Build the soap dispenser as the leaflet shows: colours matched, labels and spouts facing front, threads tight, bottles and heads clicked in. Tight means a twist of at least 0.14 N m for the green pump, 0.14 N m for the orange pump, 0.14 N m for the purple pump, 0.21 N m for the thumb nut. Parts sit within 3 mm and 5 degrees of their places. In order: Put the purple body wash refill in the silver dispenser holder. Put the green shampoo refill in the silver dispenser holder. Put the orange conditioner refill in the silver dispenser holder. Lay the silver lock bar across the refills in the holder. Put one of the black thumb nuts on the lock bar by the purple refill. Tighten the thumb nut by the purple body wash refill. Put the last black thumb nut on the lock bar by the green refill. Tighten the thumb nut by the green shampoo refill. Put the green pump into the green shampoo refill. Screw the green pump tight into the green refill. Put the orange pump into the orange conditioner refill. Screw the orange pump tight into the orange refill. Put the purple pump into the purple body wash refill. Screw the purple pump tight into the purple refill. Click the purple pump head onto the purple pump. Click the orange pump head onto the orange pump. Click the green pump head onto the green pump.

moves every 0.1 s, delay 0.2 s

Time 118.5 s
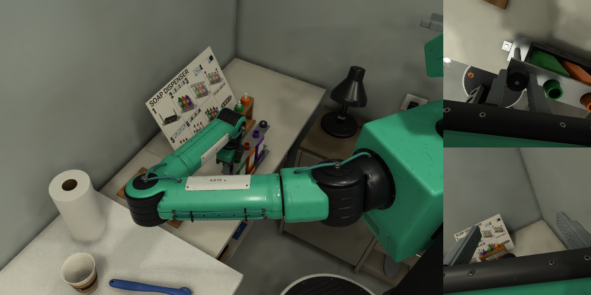C548 R658653529423508563563522574110e769642431 L503748450500600499555501584028e458677370

L500500499500560500500e499494502
L500500499500560500500
L500500499500560501500
L500500499500559501500
L500500499500559500500
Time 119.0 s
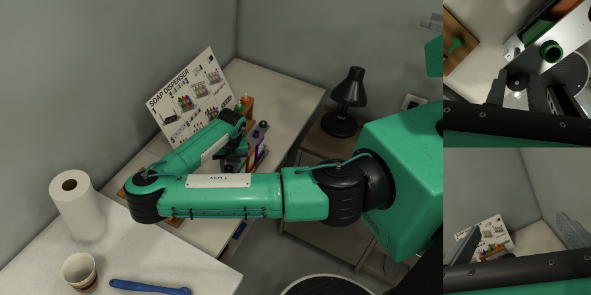C548 R658653529423508563563522574110e769642431 L503748450499600499600501492028e458675370

L500500499500560501500e500495504
L500500499500560501500
L500500499500560500500
L500500499500560500500
L500500499500559500500
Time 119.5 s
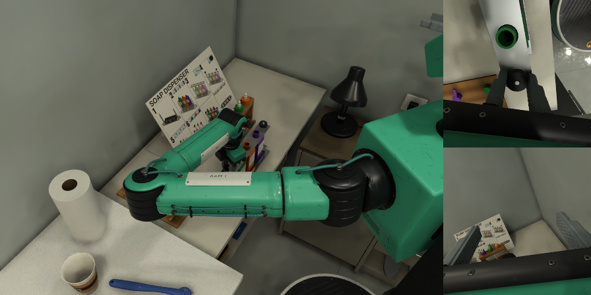C548 R658653529423508563563522574110e769642431 L503748450499600500541500409028e458673371

L500500499500559500500e500495503
L500500499500559500500
L501500499500560501500
L501500499500560501500
L501500499500560500500e500497503
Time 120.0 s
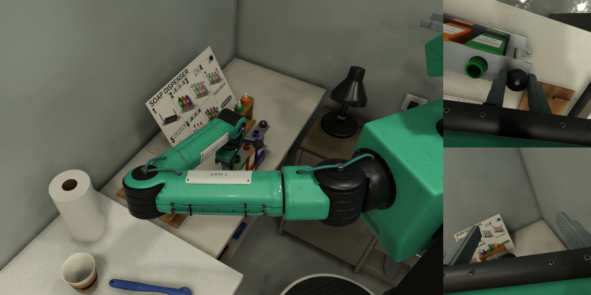C548 R658653529423508563563522574110e769642431 L503748450500600500439500421028e458671371

L501500499500560500500
L501500499500560500500
L501500499500556500500e500495504
L501500499500535500500
L501500499500514500500
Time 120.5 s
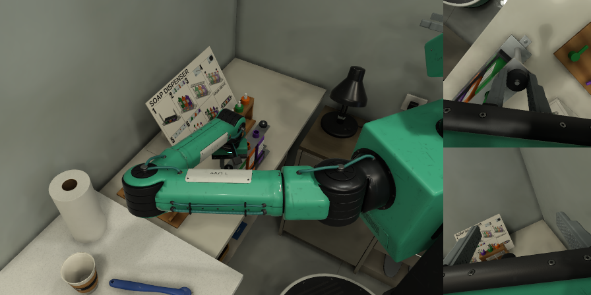C548 R658653529423508563563522574110e769642431 L503748450500600500401500516028e458669372

hold
hold
L501500499500475501511
L501500499500451501500
L500500499500440500500
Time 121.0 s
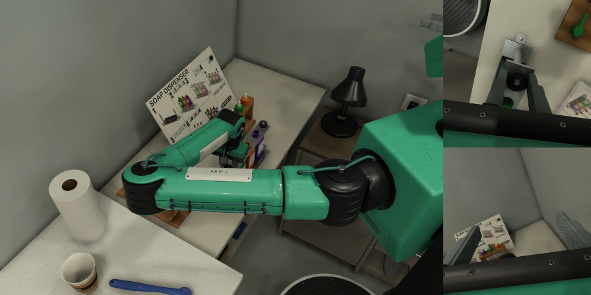C548 R658653529423508563563522574110e769642431 L503748450500600500406500534028e458669372

L499499500500439500500
L499499499500439500500e501503502
L500499499500440500500
L500499498500440500500
L500500498500439500500e500502500
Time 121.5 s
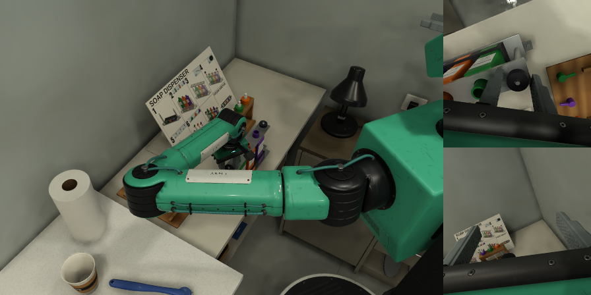C548 R658653529423508563563522574110e769642431 L503748450499600499425499434039e458671372

L500499499500439500500
L500499500500439500500
L501499499501440500500
L501500499501440500500
L500499498500439500500e500502499
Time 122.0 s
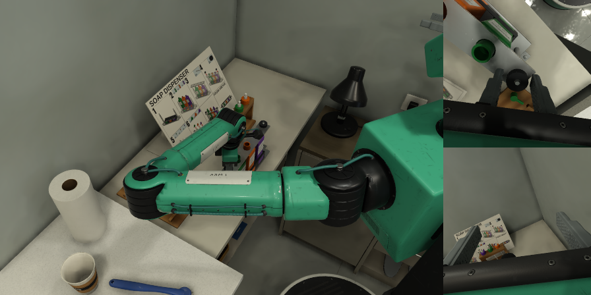C548 R658653529423508563563522574110e769642431 L503748450500600498524499403039e458673371

L500499499500439500500
L500499499500440500500
L500500499500440500500
L500499499501439500500e501503500
L500500499501439500500
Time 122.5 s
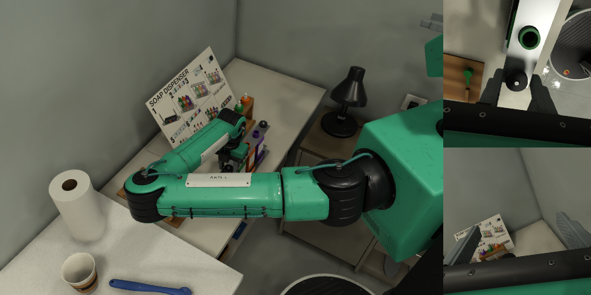C548 R658653529423508563563522574110e769642431 L503748450500600499597500476039e458675370

L500499499501440500500
L500499499500439500500e501502502
L500500499500440500500
L500499500500440500500
L500500499500439500500
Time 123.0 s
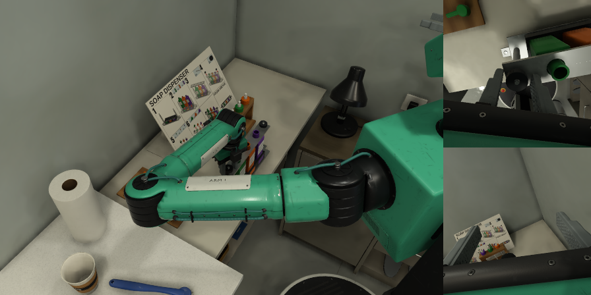C548 R658653529423508563563522574110e769642431 L503748450500600500566500576039e458676370

L500499499500439500500e500503500
L500500499500439500500
L500499499501448500460
L501499499500488500500
L500499498500532500500
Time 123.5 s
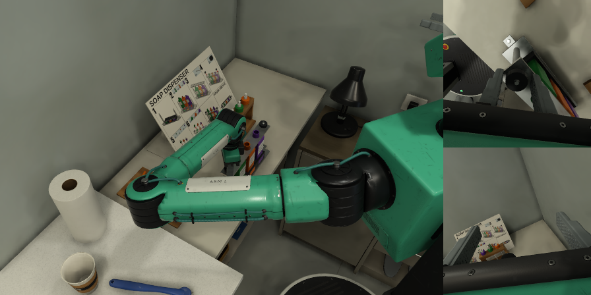C548 R658653529423508563563522574110e769642431 L503749450499600500464500593039e459679369

L500499499500556500500e499494502
L500499499500561500500
L500499499500561500500
L500499499500560500500
L500499500500560500500e499494503
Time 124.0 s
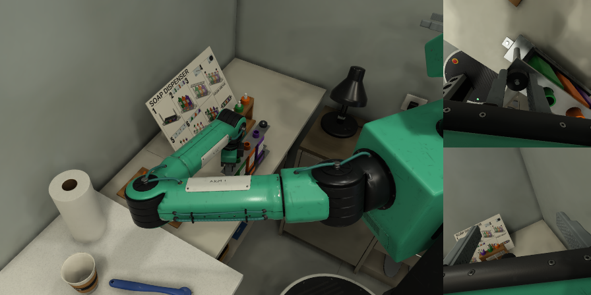C548 R658653529423508563563522574110e769642431 L503749450500600500528500596028e459677369

L500499500500561500500
L500500500500561501500
L500500500500561501500
L500500500500561500500
L500500500500560500500e500496504
